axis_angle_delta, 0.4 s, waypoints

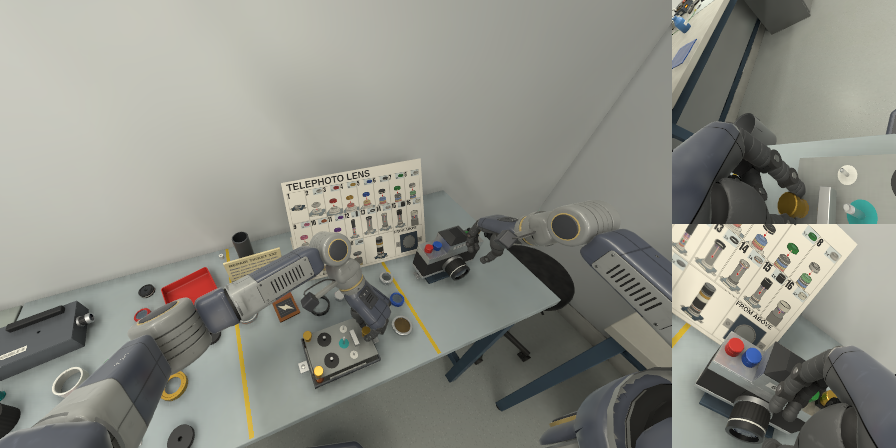R 484 -398 191, 0 0 -100, 99 17 0, 21, tips 14 29 124, 23 64 125, 7 65 125, -10 40 66, -21 39 60. L 374 -110 76, 0 0 -100, 68 74 0, 3, tips 5 -33 125, 26 -55 127, 6 -45 70, -10 -42 62, -22 -40 56. Base. Camera 114 -10 702, 70 -8 -71, -11 -99 0

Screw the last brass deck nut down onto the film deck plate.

right position: 0.0 0.0 0.0; thumb: 0.0 0.0 0.0; index: 0.0 0.0 0.1; middle: 0.0 0.0 0.0; ring: 0.0 0.0 0.0; little: 0.0 0.1 -0.1
left position: 0.0 -0.1 -0.1; rotation: -0.17 0.13 0.98 0.3; gripper: 0.7; thumb: -0.1 0.4 0.0; index: 0.1 -0.6 -0.1; middle: 0.0 0.0 -0.1; ring: 0.0 0.0 -0.1; little: 0.1 0.0 0.0
base: 0.0 0.0 0.0
